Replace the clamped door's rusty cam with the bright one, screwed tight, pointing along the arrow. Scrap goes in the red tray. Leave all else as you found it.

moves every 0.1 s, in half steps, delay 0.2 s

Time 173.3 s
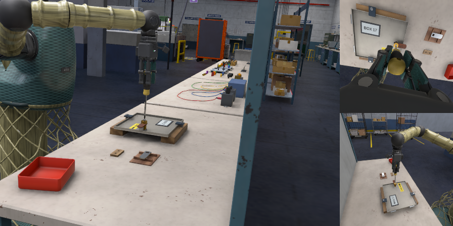C514 R482546599503600498454500411031e373491545

R500500500500602500500e502476510
R500498500500602500500e505484509
R500500500498602499500
R500498500498602499500e502476510
R499498502500604500500
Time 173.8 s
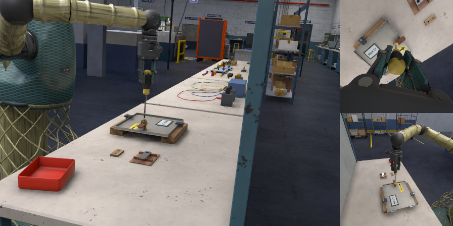C514 R481546598500600496401500485031e373485547

R497500501500604500500e502480510
R497498501500604500500
R499498502500608500500e500476511
R499498502500608500500e500480509
R499500502499608502500
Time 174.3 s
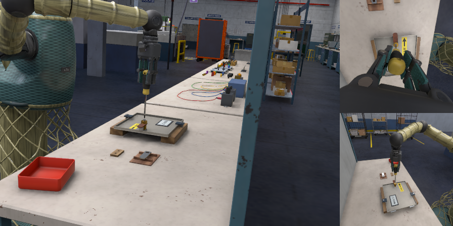C514 R481546599497600498433499574031e373479550

R500500500500608500500e497474512
R500498500498608499500e494476508
R497498501498608499500
R499498502500608500500e492470512
R499498502500608500500e492474512
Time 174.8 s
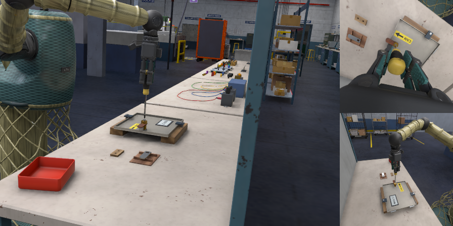C514 R481546599497600501528500596031e372471553

R501498503500608500500
R501498503500610500500e493464516
R499498502500608500500
R500498500498606499500e493462521
R499498502498604499500
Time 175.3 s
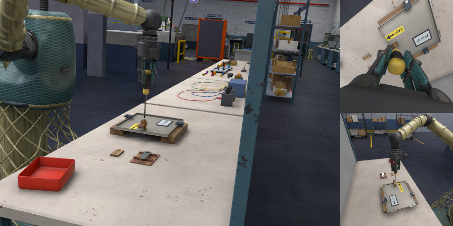C514 R481546599499600504596500526031e370462557

R501498503500594500500e496462524
R501498503500560500500
R500500500500522500500
hold
R500500500500500500500
